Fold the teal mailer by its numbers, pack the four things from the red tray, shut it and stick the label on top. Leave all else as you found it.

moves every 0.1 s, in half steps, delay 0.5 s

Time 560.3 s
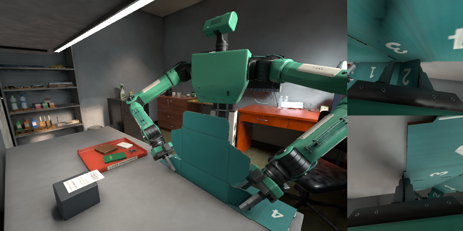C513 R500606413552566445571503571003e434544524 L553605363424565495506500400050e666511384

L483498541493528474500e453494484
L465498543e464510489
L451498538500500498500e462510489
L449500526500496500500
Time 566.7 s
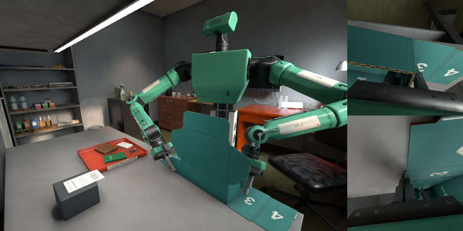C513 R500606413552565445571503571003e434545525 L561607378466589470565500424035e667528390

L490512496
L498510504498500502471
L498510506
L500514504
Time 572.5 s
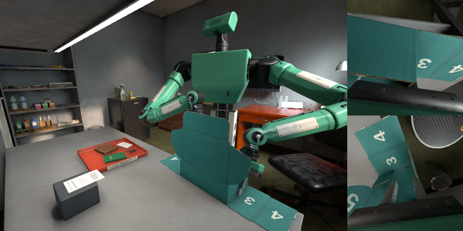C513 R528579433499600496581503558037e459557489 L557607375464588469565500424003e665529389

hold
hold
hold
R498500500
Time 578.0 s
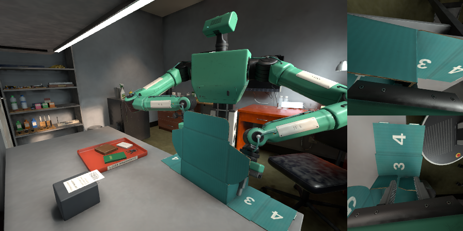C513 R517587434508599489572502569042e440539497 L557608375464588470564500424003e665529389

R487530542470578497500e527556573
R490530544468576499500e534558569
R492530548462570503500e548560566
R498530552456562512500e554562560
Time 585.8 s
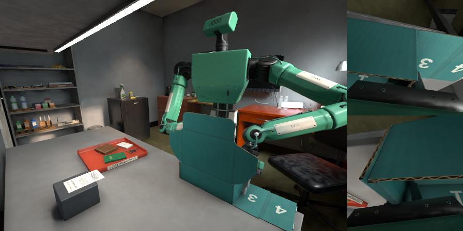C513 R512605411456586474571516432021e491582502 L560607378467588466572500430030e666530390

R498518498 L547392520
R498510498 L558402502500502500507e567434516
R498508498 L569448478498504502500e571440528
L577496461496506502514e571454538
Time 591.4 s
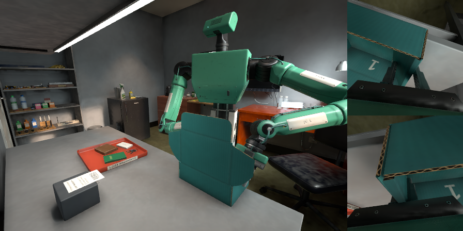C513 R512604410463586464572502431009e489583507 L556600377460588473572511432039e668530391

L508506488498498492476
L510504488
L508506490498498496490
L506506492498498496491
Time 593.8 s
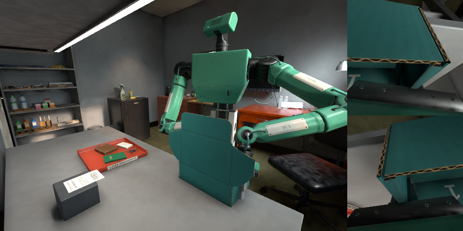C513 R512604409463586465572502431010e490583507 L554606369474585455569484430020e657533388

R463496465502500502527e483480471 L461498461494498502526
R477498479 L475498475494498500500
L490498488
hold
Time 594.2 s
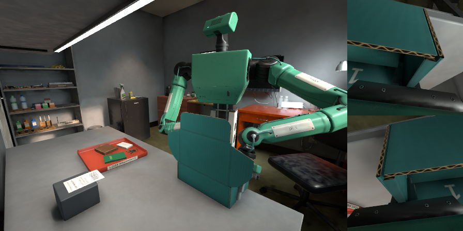C513 R509604406462585463571502430009e489583506 L550605366465586463571498429010e659532388

hold
Re467482483
Re437462470
Re427448465
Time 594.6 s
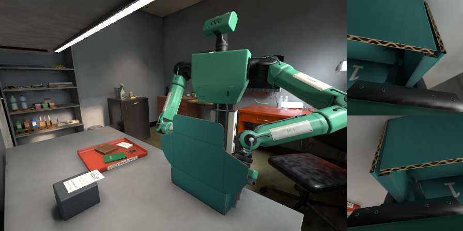C513 R504604401461585464571503430036e486580502 L544605360465585461570497429036e654533387

R500500502500500500500e431444462
Re437442460
Re441440460 L500500502
Re446434458
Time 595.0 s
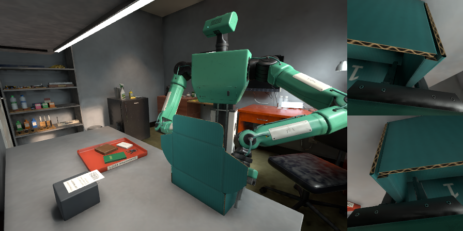C513 R504603401461585464571503430036e480577499 L544605360465585461571497429036e654533387

R498500504e452430458
Re458428455
Re464426453
Re470426453
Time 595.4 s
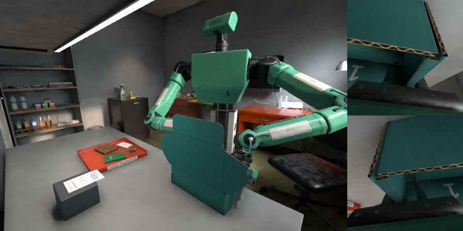C513 R504603401460584464571504430036e467565492 L544605360465585461571497429036e654533387

Re476422453
R502496504e484424455 L500496504
R515462519e487434466 L515462517
R531414539e487436470 L533420533
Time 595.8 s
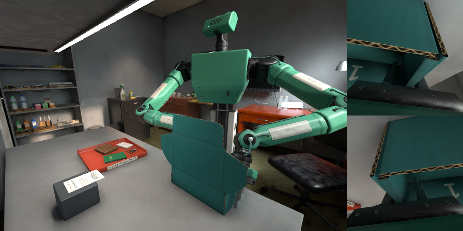C513 R504603401460584464571503430036e457550483 L544605360465585461571497429036e654533387

R530388561e480442487 L555390534
R515390576502500500500e470454505 L569394526
R485412581508500494500e451464536 L566408504500516500500
R455436580515500483500e432468566 L554426486502538500500
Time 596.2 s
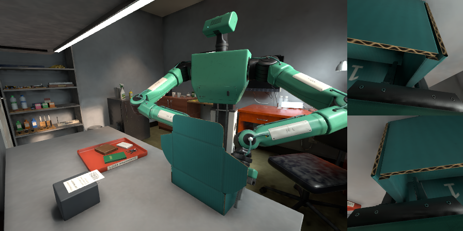C513 R506599403461585464571503430036e453535474 L546600362465585461571497429036e655532387

R429456579523502475500e417470597 L539438473502556498500
R419466577527502471500e418468613 L529450469502566498500e544436510
R415470577529500469500e424464623 L525456467502570500500e528446507
R411472577529500467500e434462628 L527456465502572502500
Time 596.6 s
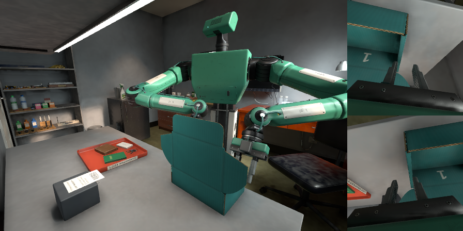C513 R509580416462586465571503430036e446525475 L558582365463585462568497427036e670520388

R409476575525502471515 L523458467504574502500
R400486568 L507458464504576504500
R390498564504500498531 L487462458504578508505
R382506566500500502500 L456470452506580512500
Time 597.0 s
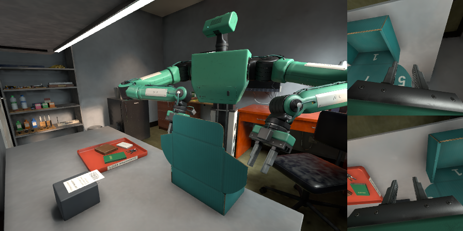C513 R493572432480596482571501430036e430517498 L565571358451585482531498405036e681507391

R380508566498500502516 L432476448507578516504
R380506564496500504500e496464626 L426482453507572516500
R378506566496500504515e506464616 L439486460504560512500
R380506566496500504500e512464610 L467490479502534508500
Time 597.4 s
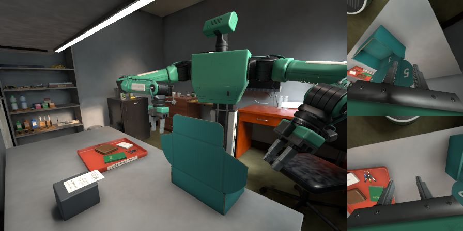C513 R473569446493599492571500430067e421511525 L567563350447584512478501402041e677505389

R384506566496500504512
R396504560496500504500 L504498502498500500500
R416502547498500504500 L504500502
R451502526
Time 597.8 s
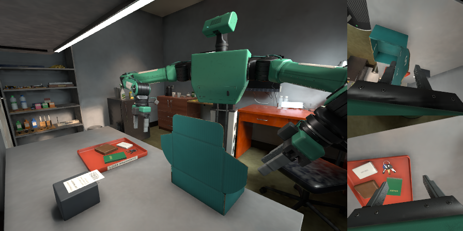C513 R448571460491599490571500430098e421504552 L553559339453577543433501425045e650510378

hold
R500498500
hold
hold
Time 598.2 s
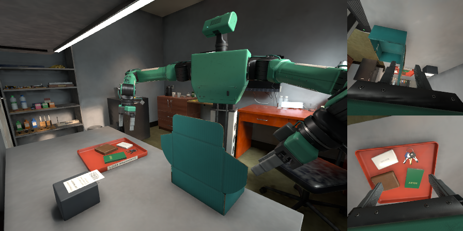C513 R426572472488599488571500430110e425498570 L552558339454576545430500429045e646510378

hold
R504498502 L504498502
R506498502
L504498502
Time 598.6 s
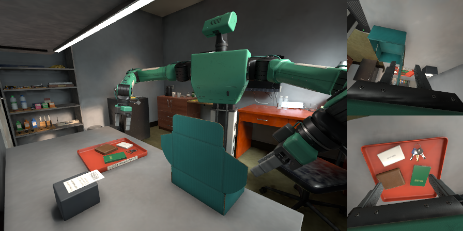C513 R423572473488599488571500430110e425498571 L552558338454576545430500429045e646510377

hold
hold
R498500500500506500500
R482514501500538496500
R464530499500570492497
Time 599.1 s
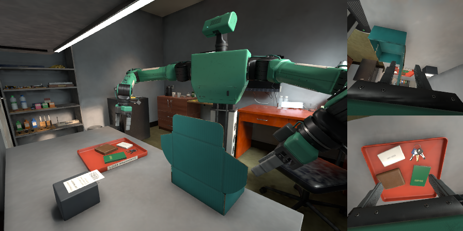C513 R424572473488599488571500430110e425498571 L552558339454577545430500429045e646510378

R454538500502588490500
R452538500502592488497
R454538500502590488500
R454538500502590490500e493516468
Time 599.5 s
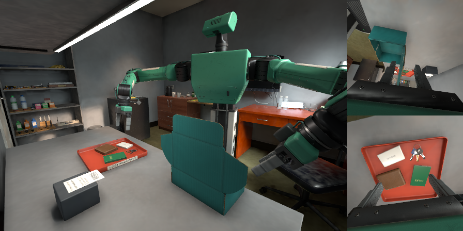C513 R423573473488599489564499423110e425499570 L552558339454577545430500429045e646510378

R452540500502590490500e493514466
R446542498502586490500
R442544498502566494500
R444540496500540496500
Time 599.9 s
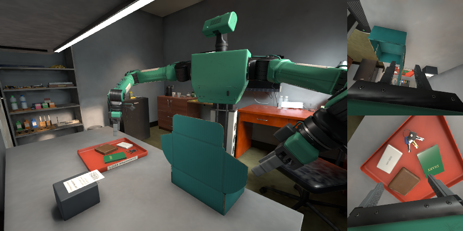C513 R412582473492600497505497400106e423502565 L552558339454577545430500429045e646510378

R464522497498518498500
R488506500500506500500
hold
hold
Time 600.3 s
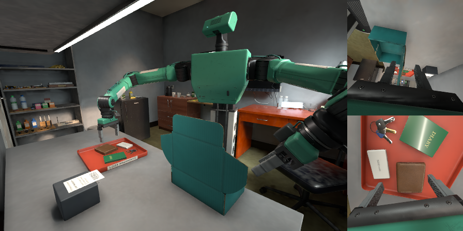C513 R401591473499600501448500414106e422506558 L552558339454577545430500429045e646510378

R502530502498500502495
R502560504
R504566504500498500500
R502546502500498500477
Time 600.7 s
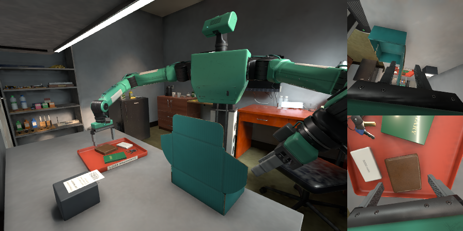C513 R396594472500600501441501419106e422507556 L552558339454577545430500429045e646510378

R502524502500500500500
R502514504
hold
R504506502
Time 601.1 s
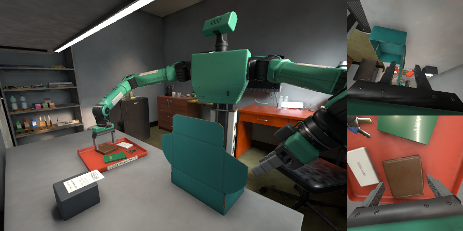C513 R396604473500600500441500419101e422511554 L552558339454577545430500429045e646510378

R508464500
R518420495500496500500e496468514
R549410482500478500500
R589432469500458500500
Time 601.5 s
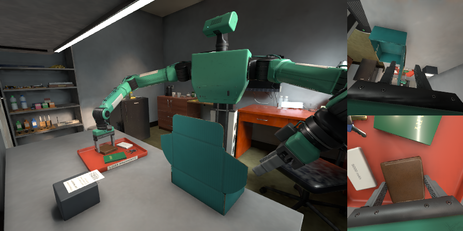C513 R396605472500600500441500419088e422512553 L553558339454576545430500429045e646510378

R617462458500446500500
R628474451500442500500
R632482449500440500500
R632482449500440498500e496516436
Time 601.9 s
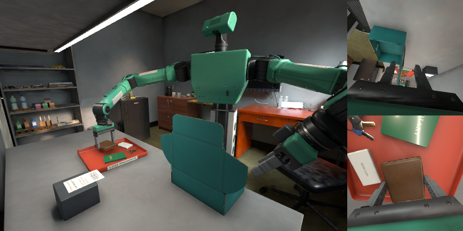C513 R401594471500600500446500416088e422507556 L552558339454577545430500429045e646510378

R632482451500440498500e496512430
R634480451500440498500
R632480451500442500500
R632480449500440500500
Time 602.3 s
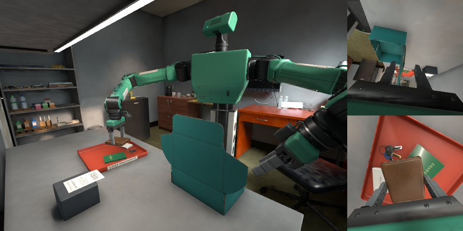C513 R426588461499600500484500401088e421508551 L552558338454577545430500429045e646510378

R632482449500440498500e514518391
R632482447500442498500e522518383
R626486440500452500500e532518375
R620492430500462500500e543522370
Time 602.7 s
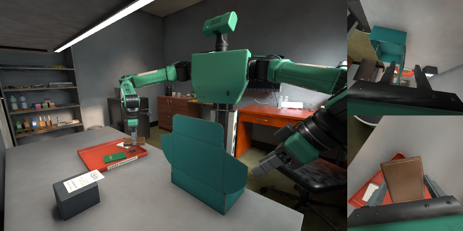C513 R457584448499600500532500405088e421512535 L552558339454577545430500429045e646510378

R609496416498480498500e554518372
R603500404498492498500
R599504400
R599506398
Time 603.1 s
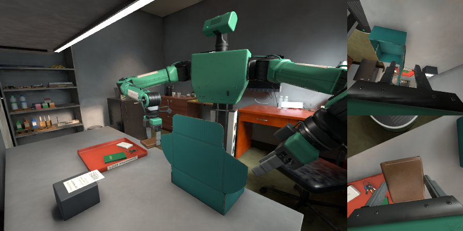C513 R480581438499600500563501422088e425516511 L552558339454577545430500429045e646510378

R599506398e592510389
R593504401
R583504411
R566504430
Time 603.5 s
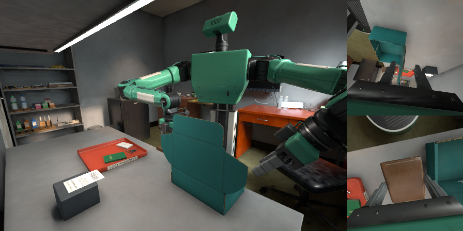C513 R501582418500600501570500429088e437520485 L552558338454576545430500429045e646510378

R537500463
R510498488 L498496504
R496498502
hold
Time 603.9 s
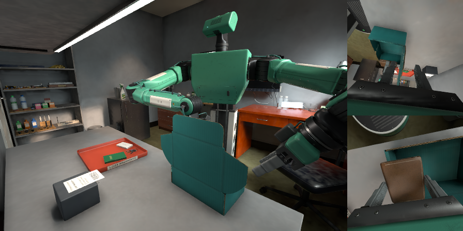C513 R523583395500600501570501429088e456522464 L553559338454576545430500429045e647510378

hold
hold
R498498502
R496500504
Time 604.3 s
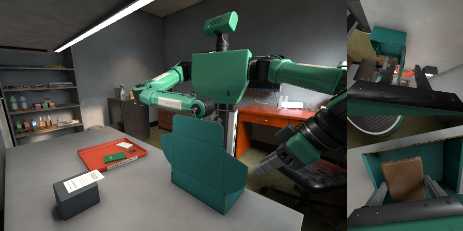C513 R526583392500600500570500429088e462522460 L552558338454576545430500429045e646510378

hold
hold
R498496502
hold
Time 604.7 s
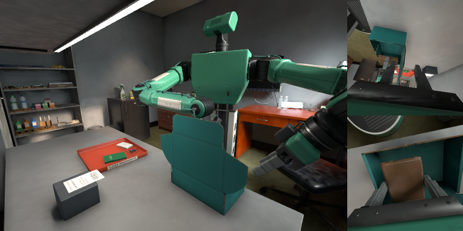C513 R526583392500600500570500429088e462522460 L553558338454576545430500429045e647510378

R498518502
R498556504
R498584504e516538505
R498588504e518538503
R500576504e518534503
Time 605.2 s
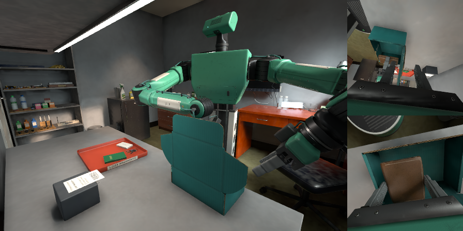C513 R525584392500600500570500429088e461522460 L553558338454576545430500429045e646510378

R500558504
R500534502500500500514
hold
hold
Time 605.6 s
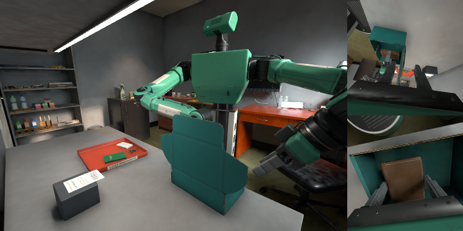C513 R525598392500600500570500429088e464529461 L553558338454576545430500429045e646510378

hold
R498466502
R498412502
R494380506e472444493
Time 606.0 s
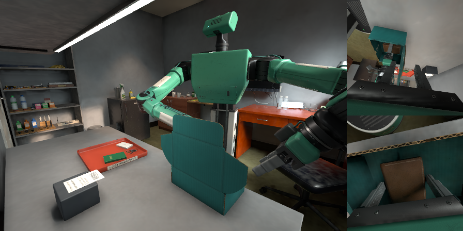C513 R525607393500600501570501429102e466533462 L553558338454576545430500429045e646510378

R485386519e466444499
R461420543e447462526
R431456574500500500500e422478559
R409484597
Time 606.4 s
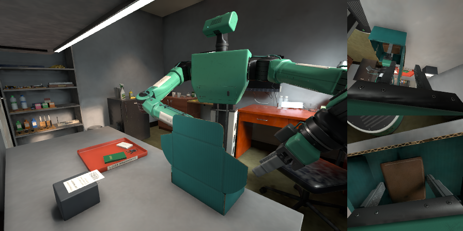C513 R525596392500600500570500429102e464530462 L553558338454576545430500429045e646510378

R400494606
R400496610
R402496608e420484615
R402498604e428478619
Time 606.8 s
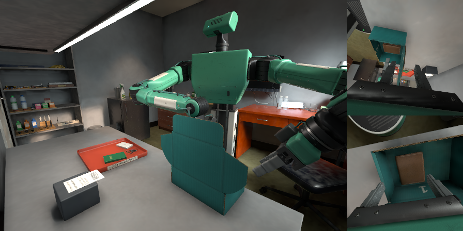C513 R517582400500600500570500429102e452521467 L553558338454576545430500429045e646510378

R399500596502502500500e440478620
R393504576502506500497e454482614
R378510550500512500500e466482603
R367516531500516500497e475484589
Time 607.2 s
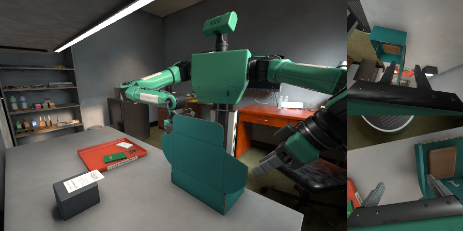C513 R497581422500600499570500429102e434519490 L552558338454576545430500429045e647510378

R363520521502518500500e483488577
R361520519502520500500e488488564
R361518519500520502500e492488554
R365520519500518502497e495492542
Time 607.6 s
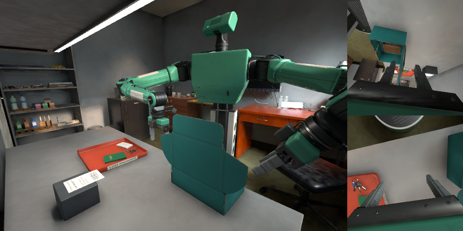C513 R475582438500600500567500426099e424515515 L552558339454576545430500429045e646510378

R367526519500518502500e497496532
R380532516500514502500e499500522
R406534513498510500500
R442526508
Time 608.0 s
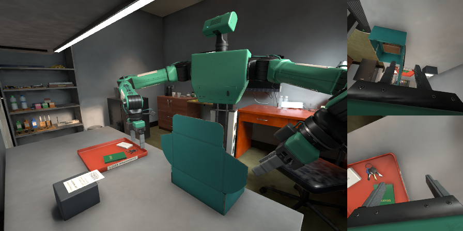C513 R446586442501600500556500417097e421512530 L552558338454576545430500429045e646510378

R476512505500502502500
hold
hold
hold
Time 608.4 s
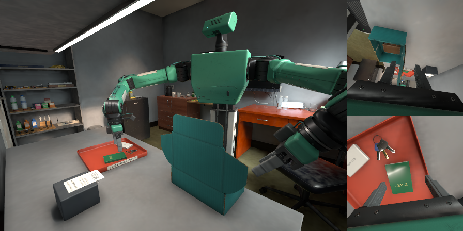C513 R421592446501600500547500412094e420511536 L552558338454577545430500429045e646510378

hold
hold
R504498500
hold
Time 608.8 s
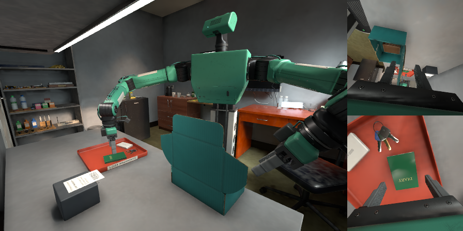C513 R417594446500600500547500411094e421512536 L552558338454577545430500429045e646510378

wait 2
R502530508
R504560512500498500500
R504564510
R502548504500498500468
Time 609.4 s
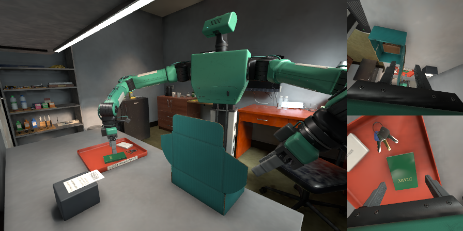C513 R418594446500600500547500412094e421512536 L552558338454576545430500429045e646510378

R502526502
R502508502
hold
R502490502
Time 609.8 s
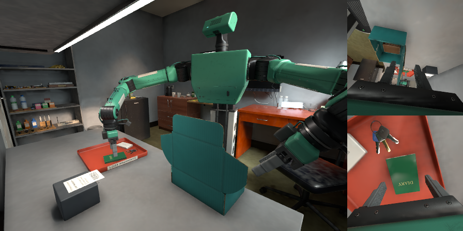C513 R418602447500600500547500412094e421516535 L552558339454577545430500429045e646510378

R506448500
R518404497e492464512
R556404492498494500500e492462502
R594434489500488500500
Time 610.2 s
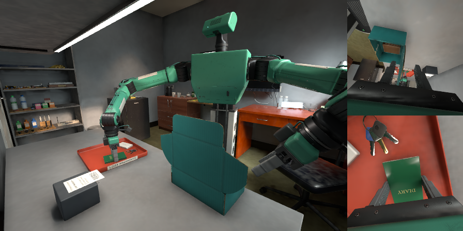C513 R418607448500600500548500412074e422517534 L552558338454577545430500429045e646510378

R624460484502484500500
R637470481502484500500
R641474481500484500500
R643474481500482498500e510514434
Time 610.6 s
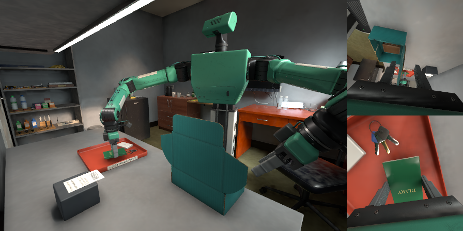C513 R421595447500600500548500412074e421511537 L552558338454576545430500429045e646510378

R641474481500482498500e513512423
R641474479500482498500e519512411
R633480467500486500500e528520399
R622486452500490500500e538522389
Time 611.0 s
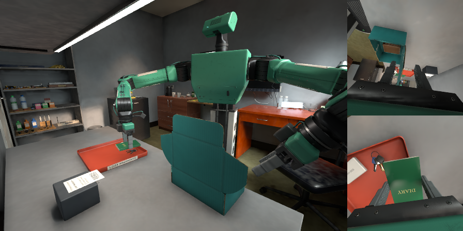C513 R446587443499600500557501418074e421513529 L552558338454576545430500429045e646510378

R612494428500494500500e552522378
R607500408e566524372
R601504398e576522375
R600506396e584516381
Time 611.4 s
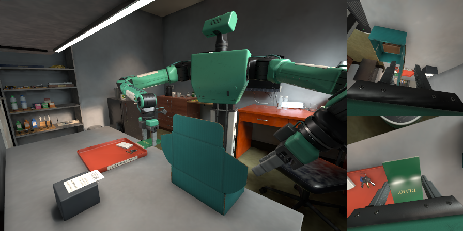C513 R475582438500600500567500426074e425515511 L552558338454577545430500429045e646510378

R598506396e590510389
R597506399e597510399
R585504411e591508417
R568502430e576508439
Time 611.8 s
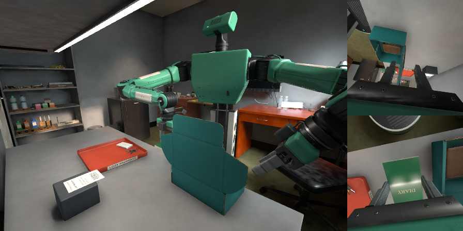C513 R498581422500600501570501428074e437520486 L552558338454577545430500429045e646510378

R537500461e545502466
R510500488
hold
hold
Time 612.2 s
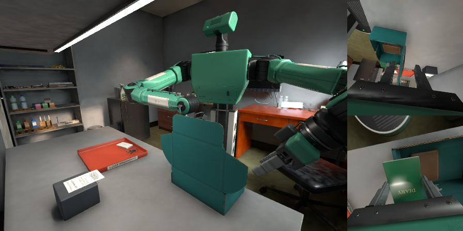C513 R518583400499600501570501428074e456522464 L553558338454576545430500429045e647510378

hold
hold
R498498502
R496498504
